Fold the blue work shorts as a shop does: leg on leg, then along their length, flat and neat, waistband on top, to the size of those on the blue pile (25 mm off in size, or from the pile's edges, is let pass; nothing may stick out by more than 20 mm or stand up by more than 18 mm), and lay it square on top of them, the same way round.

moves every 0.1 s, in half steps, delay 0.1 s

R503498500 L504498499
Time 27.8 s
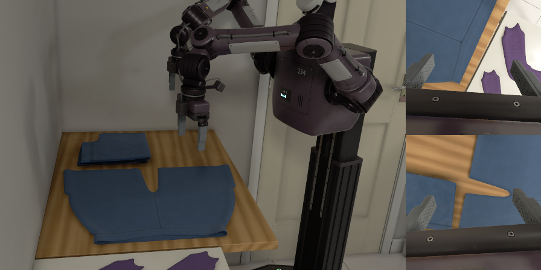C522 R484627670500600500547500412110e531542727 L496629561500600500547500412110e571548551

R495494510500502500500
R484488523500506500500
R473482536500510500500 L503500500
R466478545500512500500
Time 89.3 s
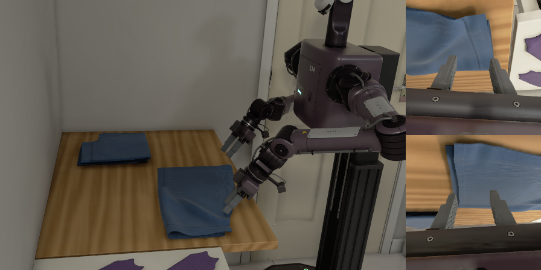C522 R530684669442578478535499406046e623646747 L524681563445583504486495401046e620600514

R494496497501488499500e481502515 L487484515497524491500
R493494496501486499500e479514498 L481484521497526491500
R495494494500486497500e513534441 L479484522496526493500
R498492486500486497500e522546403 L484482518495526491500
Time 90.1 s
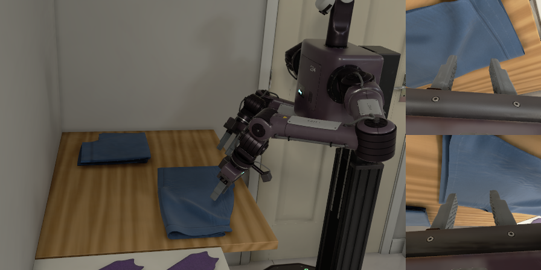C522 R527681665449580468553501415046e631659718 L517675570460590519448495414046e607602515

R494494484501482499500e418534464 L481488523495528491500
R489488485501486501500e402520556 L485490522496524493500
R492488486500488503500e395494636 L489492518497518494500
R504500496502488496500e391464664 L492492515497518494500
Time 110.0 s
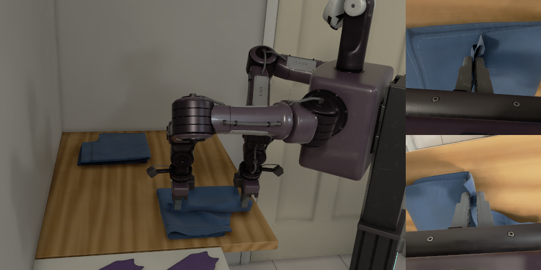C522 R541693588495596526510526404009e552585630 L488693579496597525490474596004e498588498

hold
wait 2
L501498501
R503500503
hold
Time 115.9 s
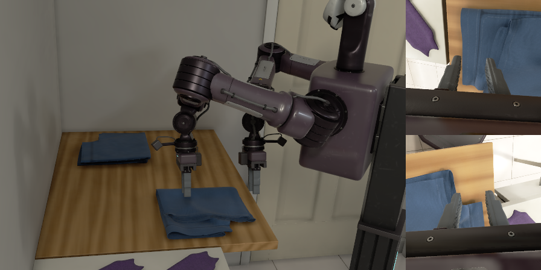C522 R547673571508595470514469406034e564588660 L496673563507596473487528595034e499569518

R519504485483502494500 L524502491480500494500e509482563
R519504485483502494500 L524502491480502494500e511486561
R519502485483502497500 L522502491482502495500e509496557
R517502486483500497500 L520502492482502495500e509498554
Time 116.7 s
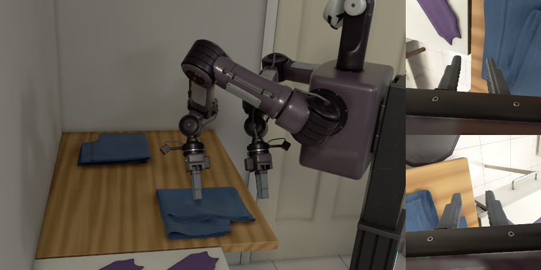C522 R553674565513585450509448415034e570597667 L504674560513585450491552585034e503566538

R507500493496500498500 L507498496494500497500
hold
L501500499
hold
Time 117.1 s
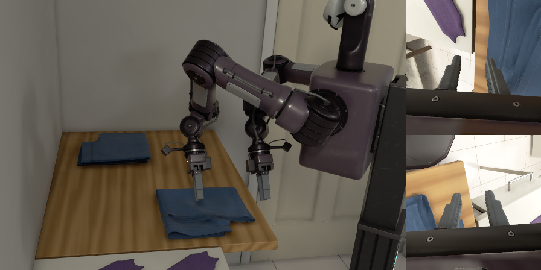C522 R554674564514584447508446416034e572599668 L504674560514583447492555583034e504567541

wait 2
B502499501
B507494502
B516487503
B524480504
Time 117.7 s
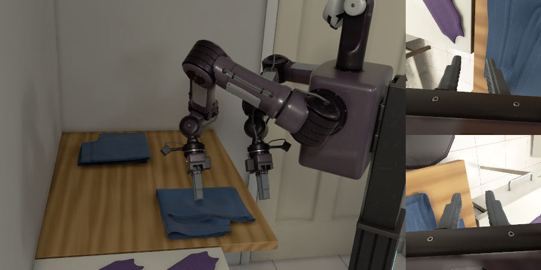C522 R553674566514584447508446416034e571599670 L504674561515584447491554584034e503567542

B531474505
B537469506
B542466507
B545463508
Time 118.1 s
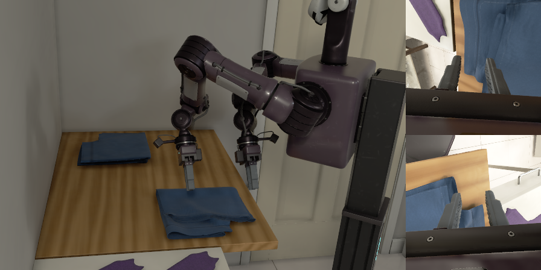C522 R546674583515584447510446417034e563599685 L497674577515583447490555583034e497567557

B546462509
B547462509
B546463508
B543465507
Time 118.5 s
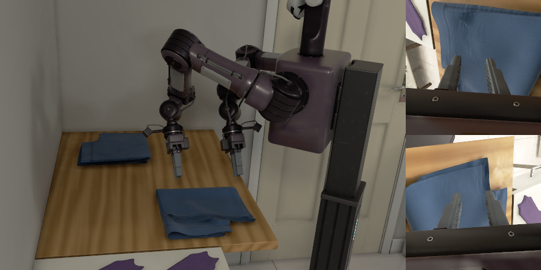C522 R536674606516584448512446417034e550599708 L486674599517583447488555583034e488567578

B538468507
B533472506
R504498496500500500500 B527478505
B519484503
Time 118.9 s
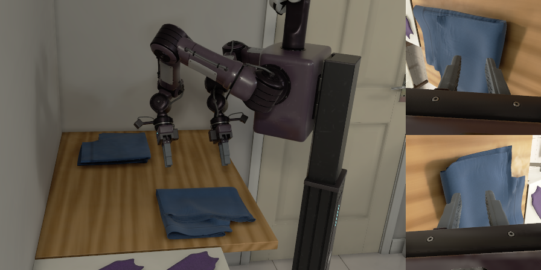C522 R527674625517584448514446417034e539599728 L478674617518583448486555582034e479566596

B511491502
hold
hold
R502500496
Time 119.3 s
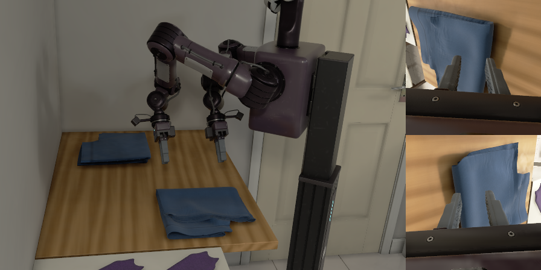C522 R525674629518583448514445417034e535599734 L476674621518583448486555582034e476566602

hold
hold
hold
hold
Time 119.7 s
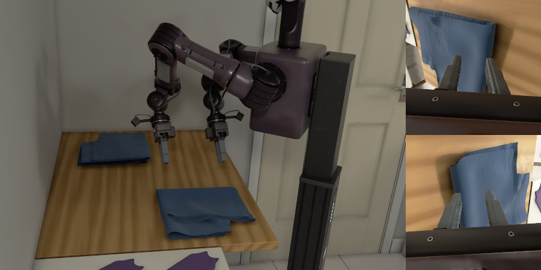C522 R525675629518584448514445417034e535599734 L476674620518583448486555582034e476567602

hold
hold
hold
R503510497500500500496 L502508496500500500496
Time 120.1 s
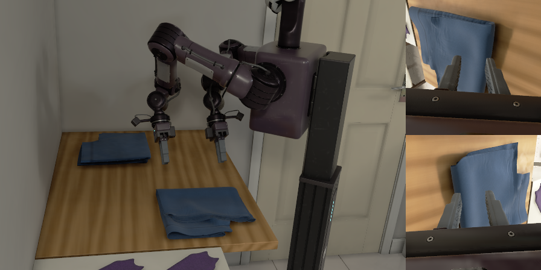C522 R525674629518584448514446417034e535599734 L476674620518583448486555583034e476567602

R503520494497500500500 L503520492497500500500
R503528492 L505528487
R503534492497500500500 L506532489497500500500
R505538490496500498500 L503538489496500501500
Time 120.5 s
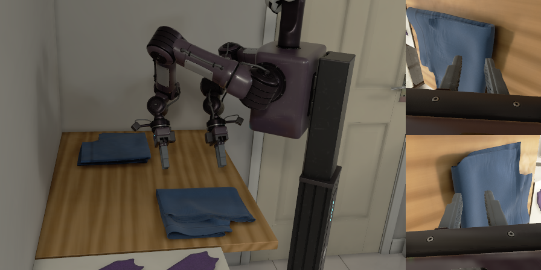C522 R525679627518583447514444418030e535602733 L476679619518583447486556582030e475569603

R503540492494500500500 L503542489494500500500
R503542494 L504542493
R504544496497500500500 L503542497
R503544497e499516493 L502544496
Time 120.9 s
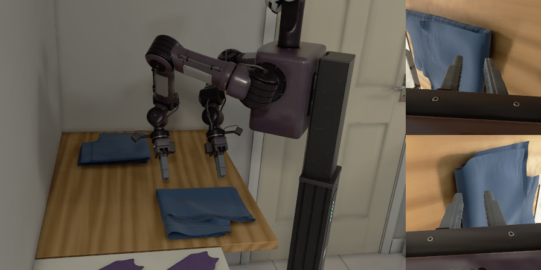C522 R526689626518581444514442420030e535609732 L476689617519581444486558580030e474576606

R500542497e496514490 L503542494
R500536497 L503536497
R503528500 L503528500
R503514500 L501514501
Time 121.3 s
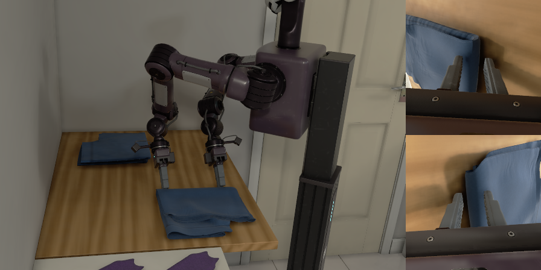C522 R526698625519581444514441420030e535613730 L476698616519581444486558580030e473583608

L501504499
L501500499
hold
R501500499
R502500496 L503500494
R503500492 L505500490
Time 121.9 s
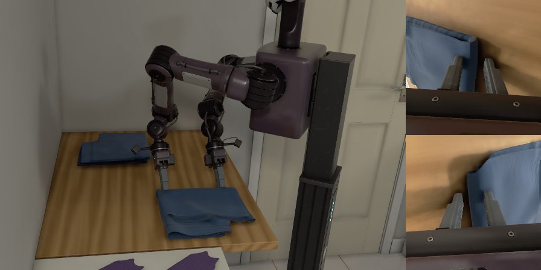C522 R526699625518581444514441420030e535614730 L476699616519581444486558580030e473585608

R505500487 L505498485
R503500486 L505498485
R503500486 L503500486
R503500486 L503498489
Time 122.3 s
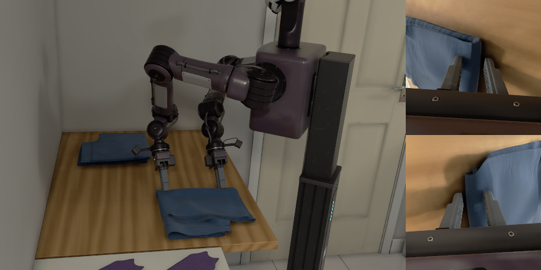C522 R526699624518581444514441420030e534615729 L477699614518581444486558580030e473584606

R503498489 L503498489
R503500489 L503498489
R505500487 L505498490
R505498490 L505498490
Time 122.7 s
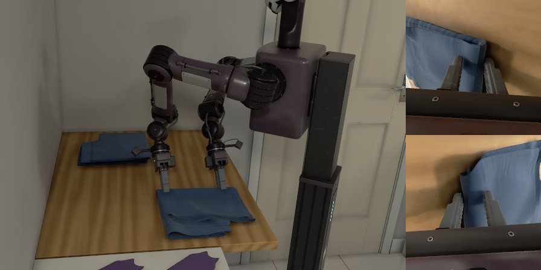C522 R526699621518581444514441420030e533616726 L477699611519581444486558580030e472584604

R505500487 L505498487
R503500489 L503498489
hold
L503500497
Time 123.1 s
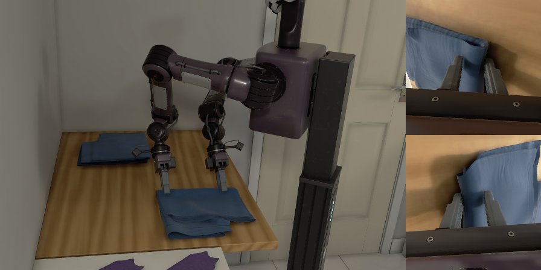C522 R527699618518581444514441420030e532616725 L478699609519581444486558580030e472583603

hold
hold
R503500500500500500496 L501500501499500501495
R503500503500500500490 L503500503499500501490
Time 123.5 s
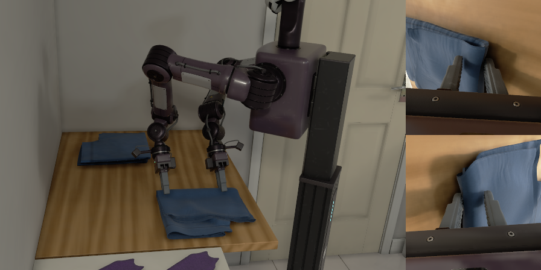C522 R527699618518581444514441420030e532616725 L478699609519581444486558580030e472583603

R503502503500500500490 L503500503500500500490
R501504504500500500490 L501502504500500500490
R501504504 L501502504500500500497
R501502504500500500493 L501502504500500500494
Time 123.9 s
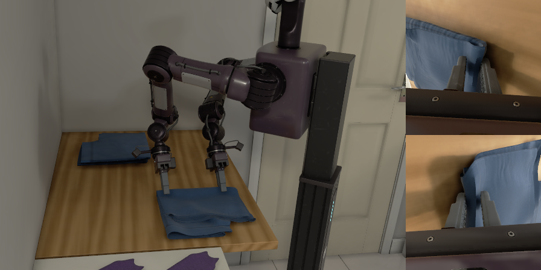C522 R527699619518581444514441420020e533617725 L478699610518581444486559580017e472584604

hold
hold
R503502500500500500494 L501500499500500500494
Le503498509
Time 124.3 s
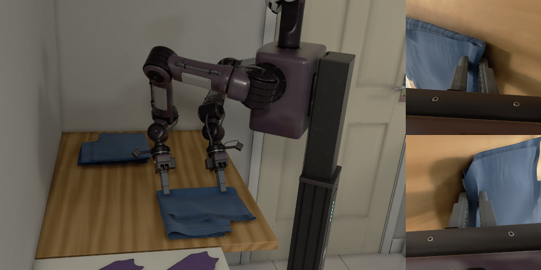C522 R527700620518580443514441420010e533617726 L478700611519581444486559580010e472584604

hold
hold
hold
R501502501503500500495 L500500500500500500495
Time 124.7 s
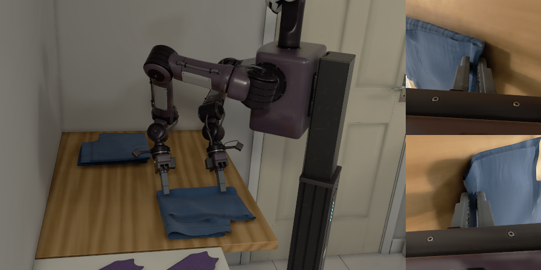C522 R527700620518580443514441421010e533617726 L478700611519581444486559580010e473584605

R501502501503500500495
hold
hold
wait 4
R503492500504500502500 L501490499504502502500
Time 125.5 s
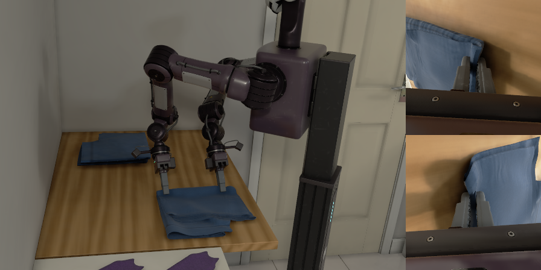C522 R527699620519580443514441421008e533617726 L477699611519580444486559579009e473584605

R501480499507500502500 L501478499507502502500
R500470497510500502500 L500468497508500503500
R500464497510500502500 L499462499508500503500
R500460497511498503500e481464485 L499460499510500502500
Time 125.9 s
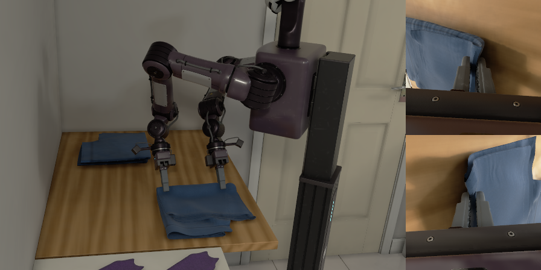C522 R526696619518583447514444418008e531614725 L477696610518583447486555582009e472579601

R500458500513498502500e479462481 L499458499510500502500
R497454500513500502500e481462479 L497454500511500503500
R497454500513500502500e482458481 L496452501514498503500
R496454501514498503500 L496452501514498503500
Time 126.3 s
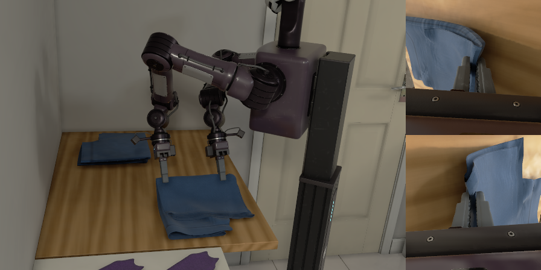C522 R525685619516588456515453413008e526604720 L476685610516588455485547587008e473569588

R496452504514496503500 L494452500513496502500
R494452505514494503500 L494452500513496502500
R493454507513496502500 L494454503514496503500
R491456508513496502500 L494456503513496505500
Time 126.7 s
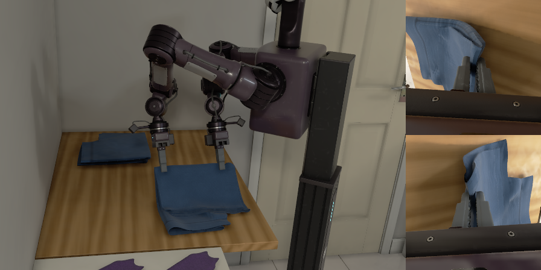C522 R524676620516592464519462410008e523597716 L475676610516592464482538591008e475564579

R493458510514496503500 L493458501511496503500
R493462510513496502500 L493462501510496502500e517480468
R493466510510496502500 L494464503510498502500
R493470510508498503500 L494468503508498503500
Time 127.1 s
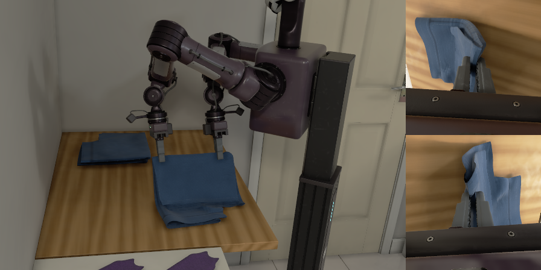C522 R521667621515595474522471407008e522589711 L473667610515595473479529593008e479559569

R496474507507498502500 L496474501507498502500
R498486504506498500500 L499486501504498502500
hold
hold
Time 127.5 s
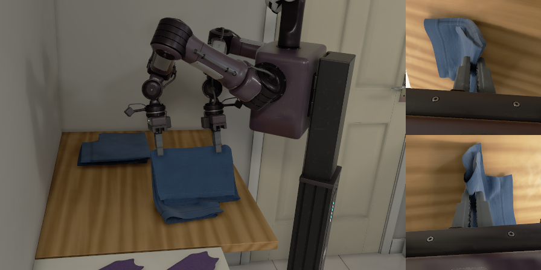C522 R520662623514597479524476406008e521584709 L471662611514597479477524594008e481557564

R504498502
hold
hold
hold
